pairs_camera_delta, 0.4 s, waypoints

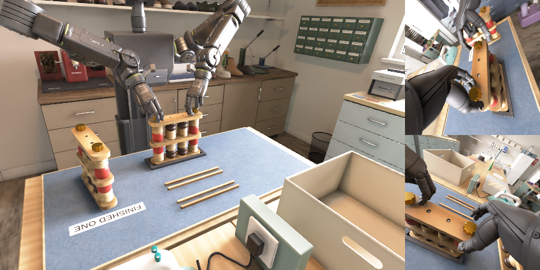R -161 -70 825, 23 79 57, 47 42 -78, 60, tips 13 3 104, 20 76 105, 5 76 106, -8 34 55, -18 33 49. L -34 -96 898, -1 86 51, 43 -46 78, 37, tips 13 -15 104, 20 -64 105, 6 -64 105, -9 -34 54, -18 -34 49. Base. Camera 526, 5 -89 -45

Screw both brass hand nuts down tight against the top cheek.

R: position x=+0 y=+10 z=+5 rotation rx=+0.8 ry=-2.2 rz=-3.1 grip=-1 thumb thumb_x=+0 thumb_y=+0 thumb_z=+0 index index_x=+0 index_y=+0 index_z=+0 middle middle_x=+0 middle_y=+0 middle_z=+0 ring ring_x=+0 ring_y=+0 ring_z=+0 little little_x=+0 little_y=+0 little_z=+0 | L: position x=+1 y=-1 z=+1 rotation rx=+1.9 ry=-43.6 rz=-21.4 grip=+1 thumb thumb_x=+0 thumb_y=+0 thumb_z=+0 index index_x=+0 index_y=+0 index_z=+0 middle middle_x=+0 middle_y=+0 middle_z=+0 ring ring_x=+0 ring_y=+0 ring_z=+1 little little_x=+0 little_y=+1 little_z=+2 | base forward=+0 left=+0 turn_left=+0.0
